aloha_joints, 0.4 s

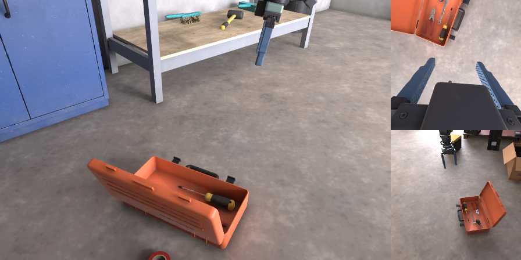R joints -44 51 94 103 -44 -91 -52, 459 -104 494, 15 1 -99, -10 -99 -2, 80. Torso joints 300. Camera 562 679 779, 7 -82 -57, -100 -9 0
[-0.769, 0.887, 1.645, 1.795, -0.761, -1.583, -0.913, 1.00, 0.300]

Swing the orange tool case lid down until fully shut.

[-0.882, 0.977, 1.616, 1.710, -0.760, -1.421, -0.646, 1.00, 0.300]
